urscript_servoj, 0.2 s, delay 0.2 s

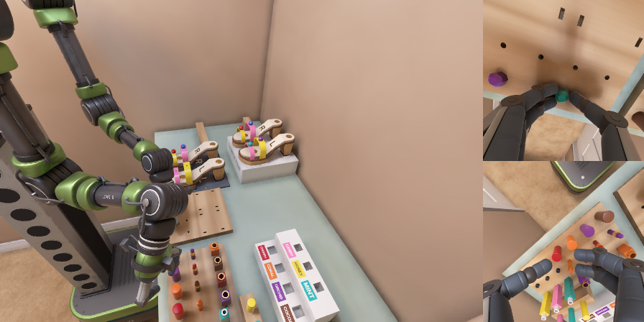R joints 37 -7 115 -41 -103 -103, 302 -473 948, 0 1 -100, 58 81 0, 28, tips 0 -24 129, 12 22 130, -12 22 131. L joints -57 9 78 17 -51 152, 332 -216 838, 0 0 -100, 20 -98 0, 16, tips 0 17 145, 12 -16 146, -12 -17 146. Torso joints 735. Base. Camera 389 -747 1539, 25 72 -64, 96 -29 5
servoj([0.6392, -0.1235, 2.0104, -0.7191, -1.8057, -1.7927]) # right
rq_move(197) # right
set_thumb([0.000, -0.024, 0.129]) # right
set_index([0.012, 0.022, 0.130]) # right
set_middle([-0.012, 0.022, 0.131]) # right
servoj([-0.9962, 0.1589, 1.3698, 0.3039, -0.8881, 2.6576]) # left
rq_move(222) # left
set_thumb([0.000, 0.017, 0.145]) # left
set_index([0.012, -0.016, 0.146]) # left
set_middle([-0.012, -0.017, 0.146]) # left
set_torso([0.735])
set_base([0.000, 0.000, 0.0000])

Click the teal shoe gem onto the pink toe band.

servoj([-0.9957, 0.1577, 1.3679, 0.3045, -0.8857, 2.6561]) # left
rq_move(255) # left
set_thumb([0.000, 0.008, 0.142]) # left
set_index([0.012, -0.009, 0.145]) # left
set_middle([-0.012, -0.010, 0.145]) # left
set_base([0.000, 0.000, -0.0004])
